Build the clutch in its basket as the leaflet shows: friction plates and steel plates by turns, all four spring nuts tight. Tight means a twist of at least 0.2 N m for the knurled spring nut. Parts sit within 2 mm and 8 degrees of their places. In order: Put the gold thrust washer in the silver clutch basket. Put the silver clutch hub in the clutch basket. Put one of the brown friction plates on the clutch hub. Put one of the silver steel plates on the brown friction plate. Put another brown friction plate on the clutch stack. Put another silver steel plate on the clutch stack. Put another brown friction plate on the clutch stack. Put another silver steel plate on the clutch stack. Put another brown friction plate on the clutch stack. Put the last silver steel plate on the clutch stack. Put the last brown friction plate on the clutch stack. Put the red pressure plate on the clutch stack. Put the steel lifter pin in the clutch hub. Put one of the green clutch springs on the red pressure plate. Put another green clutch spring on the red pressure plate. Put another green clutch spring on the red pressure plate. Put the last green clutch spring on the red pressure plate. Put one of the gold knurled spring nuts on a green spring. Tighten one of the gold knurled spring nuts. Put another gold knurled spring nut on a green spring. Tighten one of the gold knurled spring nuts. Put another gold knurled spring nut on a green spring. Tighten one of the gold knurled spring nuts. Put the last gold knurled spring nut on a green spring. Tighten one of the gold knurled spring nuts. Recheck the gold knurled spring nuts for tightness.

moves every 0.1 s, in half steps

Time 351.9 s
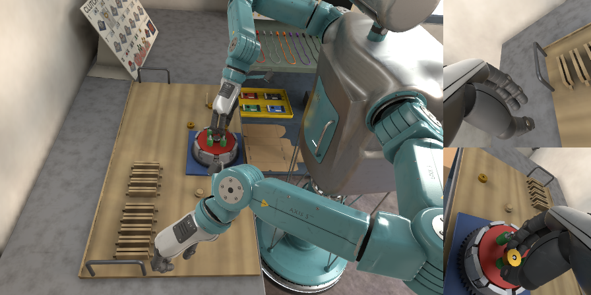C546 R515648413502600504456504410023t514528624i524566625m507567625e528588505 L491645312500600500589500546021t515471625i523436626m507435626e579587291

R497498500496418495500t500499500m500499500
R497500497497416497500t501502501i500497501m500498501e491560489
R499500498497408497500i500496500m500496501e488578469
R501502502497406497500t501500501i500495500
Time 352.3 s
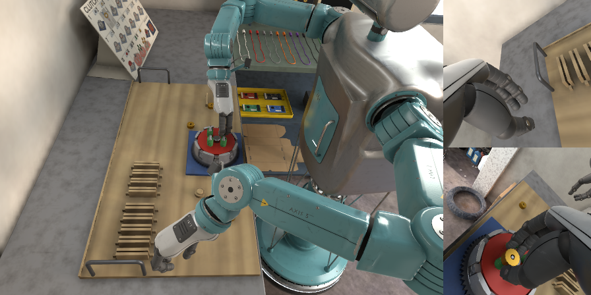C546 R514648413502600503517503401020t515529624i524565626m507563625e526599503 L491645312500600499589500546021t515471625i523436626m507435626e579587291

R503502500499436498500t501500500i499498499m500501500
R504502499500480500500t500505499i499495499m500501500
R504502502501534502500t501510497i498493498m500499499
R503502503504574502500t501513496i499491497m500498498
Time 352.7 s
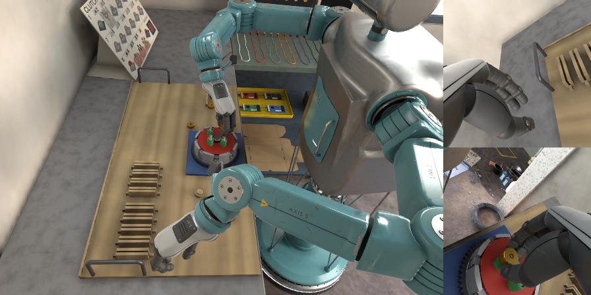C546 R514648412502600502533501406017t514530624i524565626m506560625e526602500 L491646312500600500589500546021t515471625i523436626m507435626e579587291

R504502502504588502500e511452542
R503500500503586503500i499492498m500496498
R503500500501584504500t505511497
R503500500503584503500e502456493
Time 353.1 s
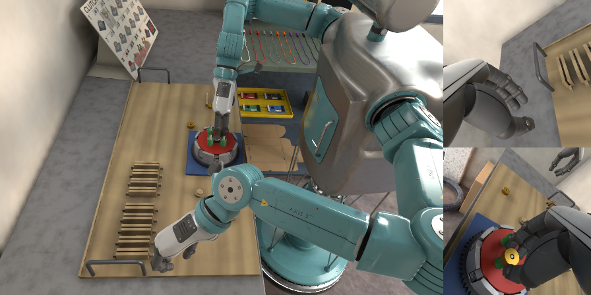C546 R514648413502600503471504404016t512531624i525564625m506561624e528593506 L491645312500600500589500546021t515471625i523436626m507435626e579588291

R504500499501586502500t506511497
R503500497501592504500
R503500497501602504500e486482434
R502500496501610504500
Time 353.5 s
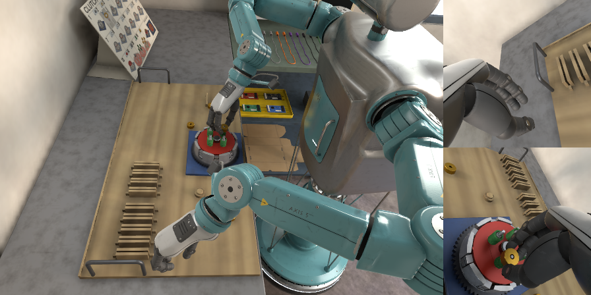C546 R514648413503600503417504444016t513531624i525564625m506560624e526588498 L491646312500600499589500546021t515471625i523436626m507435626e579587291

R500500497502614506500
R499500498502598506500t503506499i499497499m499499500
R499500498501556504500t500501500i500500499m500501500e499494442
R499500498500522503500t499499500i500502500m500502500
